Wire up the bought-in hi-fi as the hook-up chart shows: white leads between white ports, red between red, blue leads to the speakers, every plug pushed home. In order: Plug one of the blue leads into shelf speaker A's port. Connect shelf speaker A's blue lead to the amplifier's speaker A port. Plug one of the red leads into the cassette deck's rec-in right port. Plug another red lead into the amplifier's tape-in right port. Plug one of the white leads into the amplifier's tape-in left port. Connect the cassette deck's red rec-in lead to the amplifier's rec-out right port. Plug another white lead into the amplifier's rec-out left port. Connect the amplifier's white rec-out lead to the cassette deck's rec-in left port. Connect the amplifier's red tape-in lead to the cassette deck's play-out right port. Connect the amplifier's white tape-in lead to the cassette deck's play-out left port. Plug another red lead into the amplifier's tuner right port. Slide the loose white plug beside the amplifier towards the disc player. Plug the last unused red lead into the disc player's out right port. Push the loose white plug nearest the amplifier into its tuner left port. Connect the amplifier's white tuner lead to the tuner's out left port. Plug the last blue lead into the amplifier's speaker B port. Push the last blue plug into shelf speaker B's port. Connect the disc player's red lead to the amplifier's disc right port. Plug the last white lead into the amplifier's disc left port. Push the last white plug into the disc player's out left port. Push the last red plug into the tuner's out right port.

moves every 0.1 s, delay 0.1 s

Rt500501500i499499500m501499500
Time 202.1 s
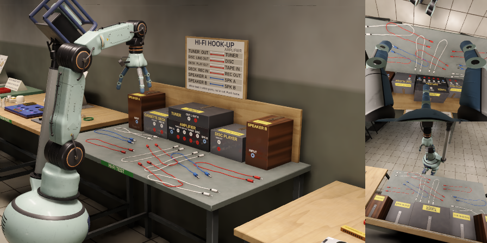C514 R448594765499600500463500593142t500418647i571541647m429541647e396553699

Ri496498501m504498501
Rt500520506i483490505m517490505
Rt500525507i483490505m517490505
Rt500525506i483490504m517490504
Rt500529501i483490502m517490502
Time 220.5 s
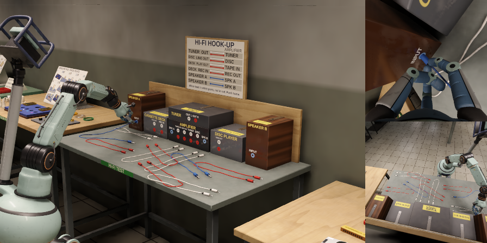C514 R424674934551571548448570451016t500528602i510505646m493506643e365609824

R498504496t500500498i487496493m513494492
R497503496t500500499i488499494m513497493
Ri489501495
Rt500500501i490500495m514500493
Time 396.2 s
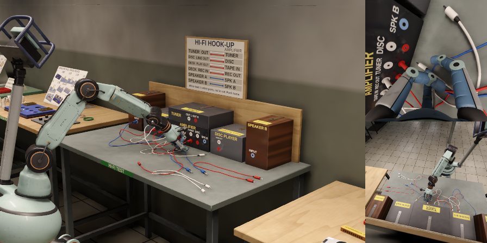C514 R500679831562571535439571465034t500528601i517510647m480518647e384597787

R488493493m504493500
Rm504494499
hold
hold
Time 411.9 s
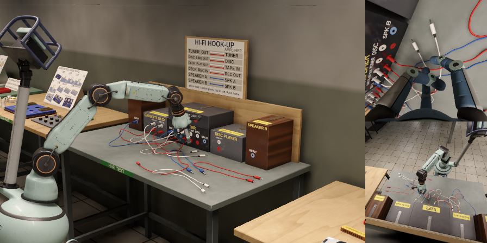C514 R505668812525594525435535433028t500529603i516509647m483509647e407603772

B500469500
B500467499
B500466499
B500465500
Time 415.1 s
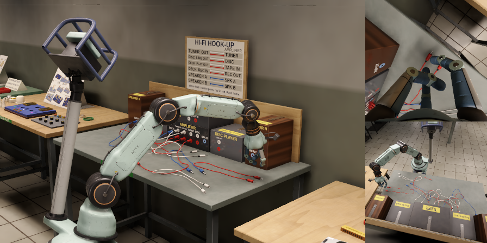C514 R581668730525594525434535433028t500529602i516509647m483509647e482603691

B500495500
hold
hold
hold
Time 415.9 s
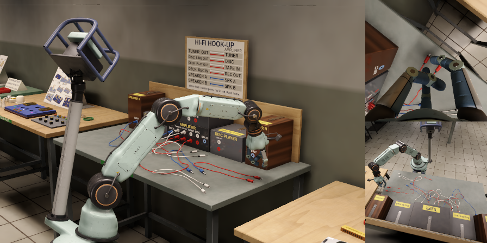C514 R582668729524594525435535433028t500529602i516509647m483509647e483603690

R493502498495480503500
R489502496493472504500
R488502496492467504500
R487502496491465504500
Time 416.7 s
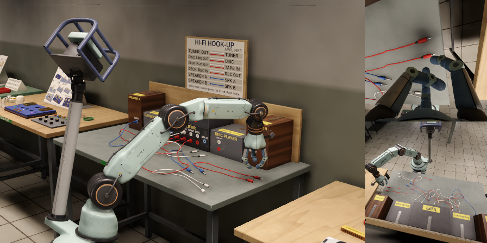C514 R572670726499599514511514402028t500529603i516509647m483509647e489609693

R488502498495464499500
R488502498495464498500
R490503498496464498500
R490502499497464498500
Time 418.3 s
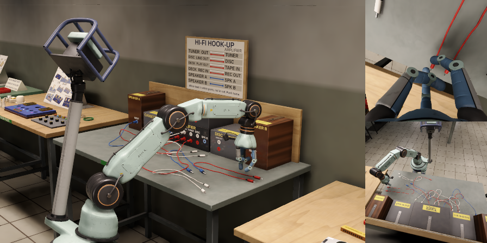C514 R561673728487598488572518567028t500529603i516509647m483509647e491616701

R505502511491465506500
R505502511490466505500
R505503513489466504500
R506502515487466502500
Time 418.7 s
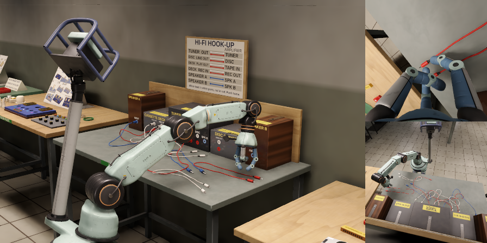C514 R564674732491595469527533591028t500529602i516509647m483509647e495629710

R506502516486466500500
R506502516486466499500
R507502516486466497500
R507502516486467495500
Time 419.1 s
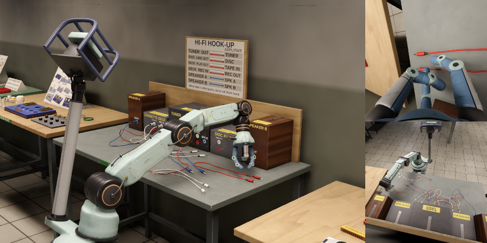C514 R567675738511586450481551584028t500529602i516509647m483509647e490629718

R506501516486468493500
R506501515488471492500
R504502511492478494500
R503502507496486496500
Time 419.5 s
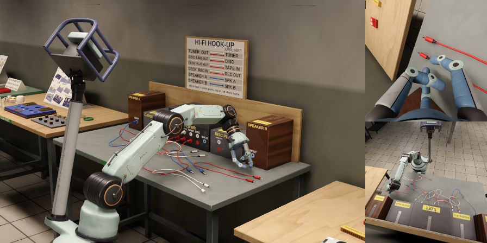C514 R571676744542573447454568557028t500529603i516509647m483509647e481619718

R501500503498493497500
R500500501
hold
hold
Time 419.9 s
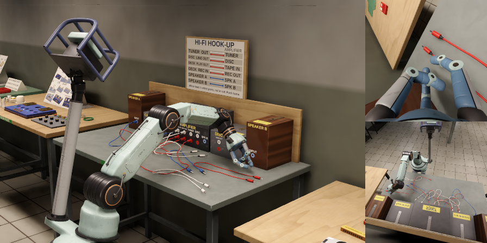C514 R571676746549570449451571551028t500529602i516509647m483509647e479617718

hold
R502503496500499500500
R505506492500498500500
R508511487500496500500
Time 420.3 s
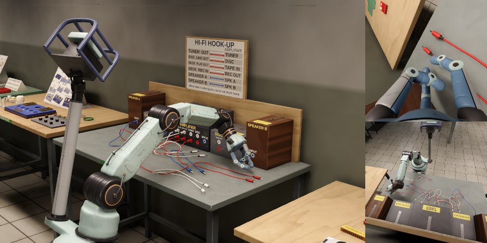C514 R572677744550570450450571550028t500529603i516509647m483509647e479616717

R510516484501495500500
R509517486501496500500
R506515492
R503513497
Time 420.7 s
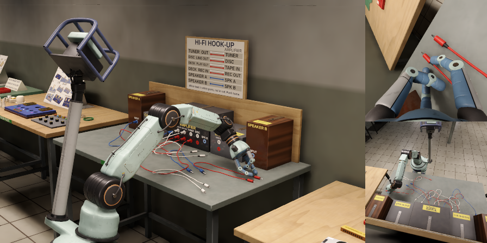C514 R576684739553571453448571548028t500529602i516509647m483509647e480614714

R501510499
hold
Ri502505501m500504501
Ri503509502m500508501
Ri503512503m499511502
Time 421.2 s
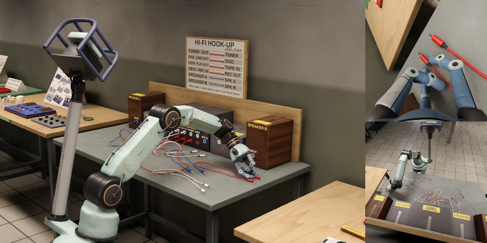C514 R576686738553571453448571548026t500529602i516507645m484507646e480615714

Ri490501500m510502500
Ri485495494m515495493
hold
Ri495499497m505499497
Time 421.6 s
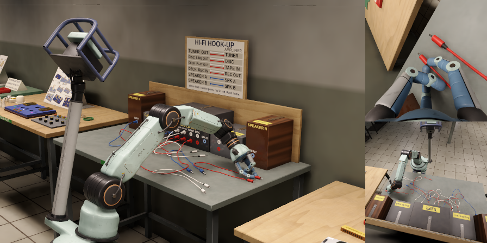C514 R576686738553571453448570548016t500529603i509504644m491504643e481615714

Ri496503499m504502499
hold
R500501500i495502499m503502500
hold
hold
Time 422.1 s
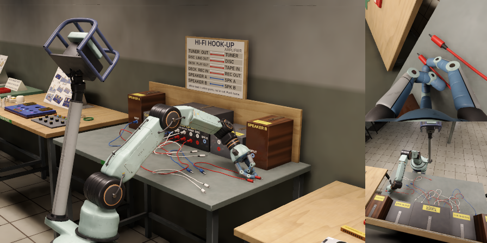C514 R576686738553571453448571548016t500529602i509504644m491505644e481615714

hold
R500497500
R500493500
R500490500
R500490500i493499497m507499497
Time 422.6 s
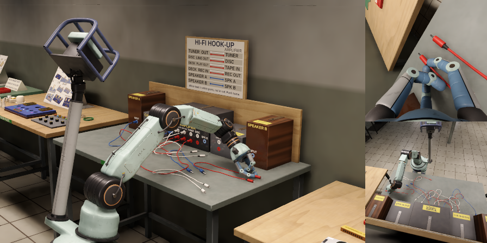C514 R576684738552571453448570548018t500529602i508506644m490507645e480614714

R500493500i491498496m509498496
Ri490498496m510497495
Ri490498495m511497495
Rt500499498i489498495
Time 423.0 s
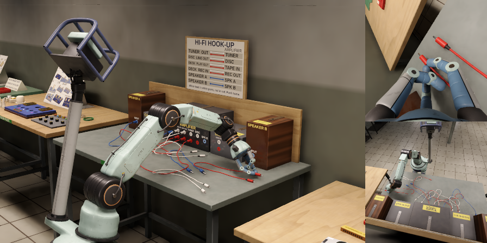C514 R576682738553571453448570548017t500529603i508505645m491506645e480613714

Rt500499497i490493494m510494495
Ri486491491m514492491
Ri487493491
Ri487497492m513497492
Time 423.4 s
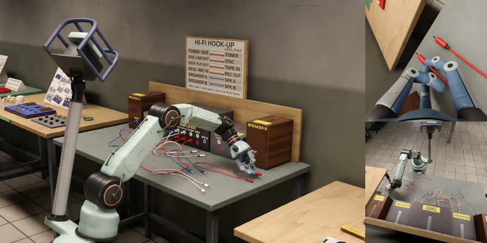C514 R576682738553571453448570548013t500528600i507500643m491501644e480613714

Rt500500501i487500493m513499493
hold
Rt500500502
hold
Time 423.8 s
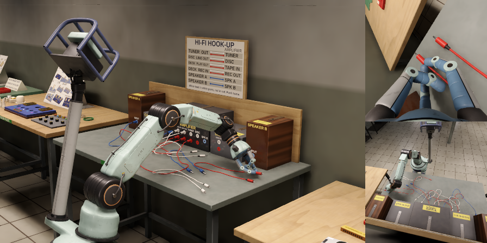C514 R576682738553571453448570548013t500528601i507500643m491501643e480613714

hold
hold
hold
R500493500
R498486502500498500500
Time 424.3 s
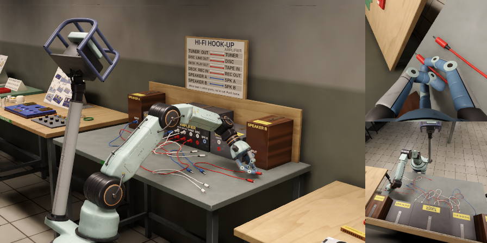C514 R576681738553571453448570548013t500528602i507500643m491501643e480613713

R490480511500492500500
R482478521499484500500
R473480532499477500500
R466485540500471500500
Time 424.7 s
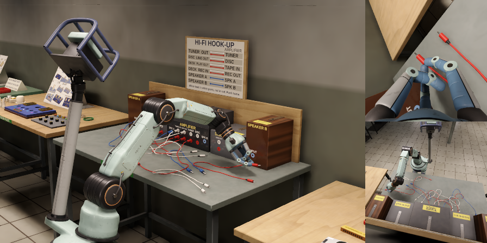C514 R569672747562570465439571535013t500528602i507500643m491501643e471605710

R462489544500468501500
R462493543500468501500
R463497544501467500500
R462500545501466500500
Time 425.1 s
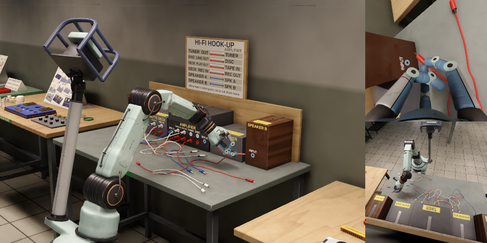C514 R553669768571571498429571502013t500528602i507500643m491501643e459594704

R463503544500467501500
R464506545500467501500
R464510545500467501500
R468513543501469501500
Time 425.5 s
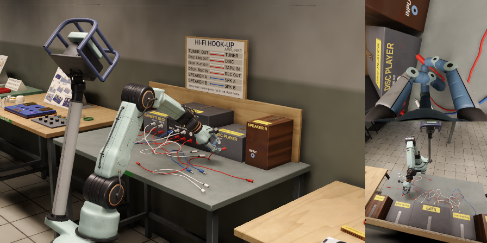C514 R537672788563571531437570468013t500528602i507500643m491501643e455591701

R481516539501475500500
R498516534501482500500
R508514525500490501500
R511509513
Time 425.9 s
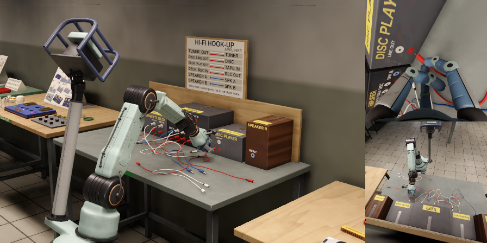C514 R533678803552571547448570452013t500528602i507500643m491501643e458595707

R507504506501499500500
hold
R501500500
hold
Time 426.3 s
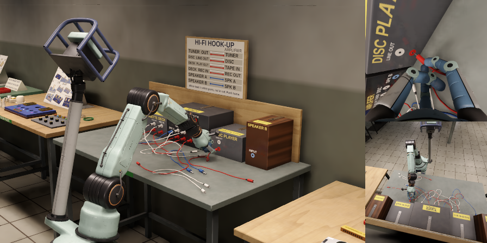C514 R535679804551571548448571452013t500528602i507500643m491501643e460597708

hold
R501501504
R501502507
R501503507
R501503505
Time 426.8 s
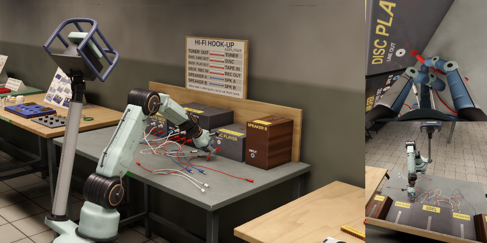C514 R535680806551571548448570452013t500528602i507500643m491501643e460598710

R501502504
R500502504
R500503503
R501503503
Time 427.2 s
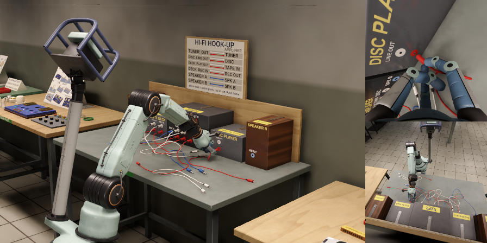C514 R535681808551571548448571452013t500528602i507500643m491501643e461599711

R501500504
R501497504
R501497503
hold
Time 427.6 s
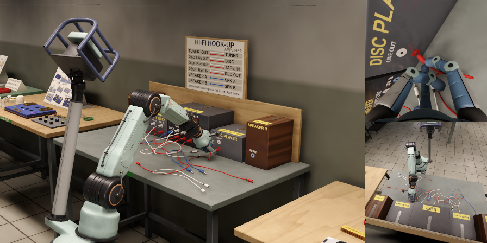C514 R535680809551571548448570452013t500528602i508502644m492502644e461600712

hold
hold
R504498503
R506496506
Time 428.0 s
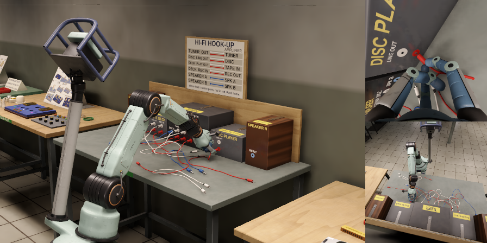C514 R536680809551571548448570452014t500528602i508503644m491503644e461600712

R508496507
R509496508t500500498
R510496509i487494492m513494492
R510497509t500500499
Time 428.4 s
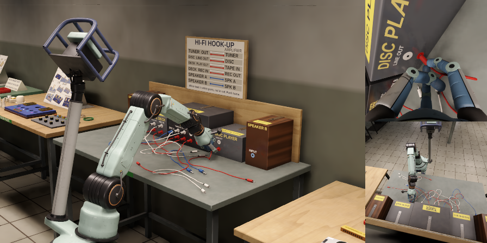C514 R538678812551571548448570451016t500528600i508506644m491506644e463602714

Rm513492492
R506499505t500500501i487492492m513492492
R503501502t500500502
R500504499
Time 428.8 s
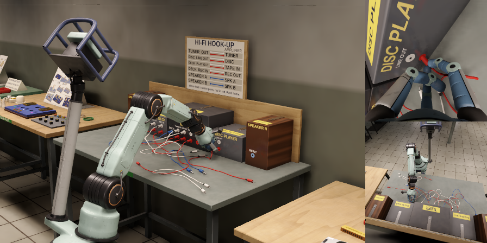C514 R538678812551571548448570451017t500528601i508507644m491507644e463602714

R497505497
R496504495
R497502497t500500497i487498493m513498493
R498501498i488500494m513500494
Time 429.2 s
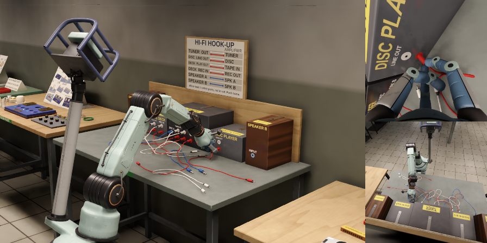C514 R537679811552571548448571452013t500528601i507501643m491501643e462601713

Rt500500498
Ri489501495m512501495
Rt500500502i507504501m494504501
Ri507504500m493504500
Rt500500502m493504499
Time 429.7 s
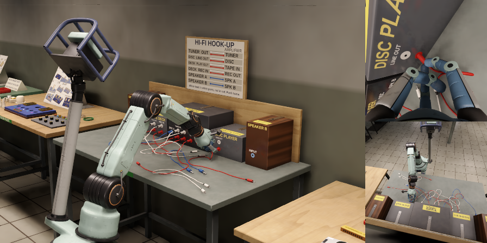C514 R537679810552571548448571452015t500528600i508502643m490502643e462601713

Rt500500502i507504500m493504499
Ri506505502m494505502
Rt500500498i504505503m497504504
Rm500503503
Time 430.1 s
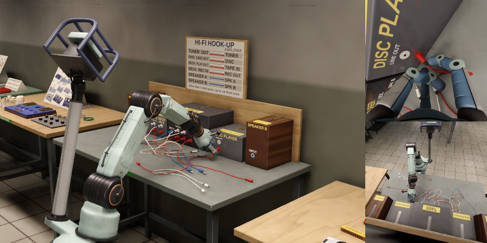C514 R537680810552571548448571452027t500528603i516507644m482507643e462601713

Ri500502502m501501502
hold
Ri499500501m501500501
Rt500500501
hold
Rt500500502
hold
R497496497
